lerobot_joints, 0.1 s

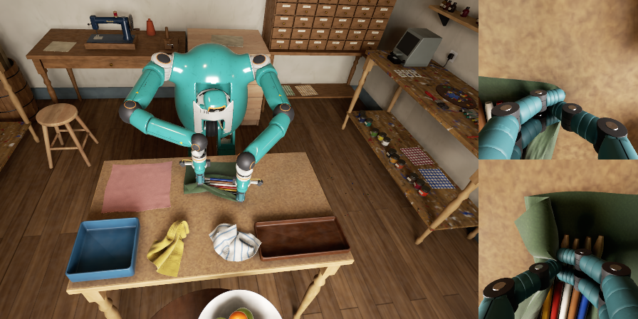R joints 81 40 -78 92 82 -80 -111, 460 -80 40, 0 0 -100, -100 0 0, 0, tips 0 -5 142, 12 7 145, -12 5 145. L joints 82 30 -76 60 -95 80 35, 555 91 22, -2 -2 -100, 98 -21 -1, 0, tips 0 -1 141, 12 -1 144, -12 -1 144. Torso joints 487. Base. Camera 1316 -81 1000, -71 14 -69, 13 99 7
{"right_j1.pos": 81.4, "right_j2.pos": 39.8, "right_j3.pos": -78.1, "right_j4.pos": 91.7, "right_j5.pos": 82.3, "right_j6.pos": -80.1, "right_j7.pos": -111.0, "right_grip.pos": 0, "right_thumb_x.pos": 0.0, "right_thumb_y.pos": -4.7, "right_thumb_z.pos": 142.2, "right_index_x.pos": 11.5, "right_index_y.pos": 6.5, "right_index_z.pos": 144.7, "right_middle_x.pos": -11.5, "right_middle_y.pos": 5.5, "right_middle_z.pos": 144.8, "left_j1.pos": 82.0, "left_j2.pos": 29.7, "left_j3.pos": -75.8, "left_j4.pos": 60.3, "left_j5.pos": -94.8, "left_j6.pos": 79.5, "left_j7.pos": 34.6, "left_grip.pos": 0, "left_thumb_x.pos": 0.0, "left_thumb_y.pos": -1.3, "left_thumb_z.pos": 140.6, "left_index_x.pos": 11.5, "left_index_y.pos": -1.2, "left_index_z.pos": 143.7, "left_middle_x.pos": -11.5, "left_middle_y.pos": -1.2, "left_middle_z.pos": 143.9, "t1.pos": 486.6, "forward.pos": 0.0, "left.pos": 0.0, "turn_left.pos": 0.0}

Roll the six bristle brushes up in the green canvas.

{"right_j1.pos": 81.4, "right_j2.pos": 39.8, "right_j3.pos": -78.1, "right_j4.pos": 91.7, "right_j5.pos": 82.3, "right_j6.pos": -80.1, "right_j7.pos": -111.1, "right_grip.pos": 0, "right_thumb_x.pos": 0.0, "right_thumb_y.pos": 8.5, "right_thumb_z.pos": 135.0, "right_index_x.pos": 11.5, "right_index_y.pos": -4.7, "right_index_z.pos": 139.2, "right_middle_x.pos": -11.5, "right_middle_y.pos": -5.7, "right_middle_z.pos": 139.5, "left_j1.pos": 82.4, "left_j2.pos": 31.6, "left_j3.pos": -75.7, "left_j4.pos": 63.8, "left_j5.pos": -95.3, "left_j6.pos": 79.8, "left_j7.pos": 38.0, "left_grip.pos": 0, "left_thumb_x.pos": 0.0, "left_thumb_y.pos": -11.2, "left_thumb_z.pos": 134.8, "left_index_x.pos": 11.5, "left_index_y.pos": 7.0, "left_index_z.pos": 139.3, "left_middle_x.pos": -11.5, "left_middle_y.pos": 9.9, "left_middle_z.pos": 138.9, "t1.pos": 486.7, "forward.pos": -0.2, "left.pos": -0.1, "turn_left.pos": 0.0}
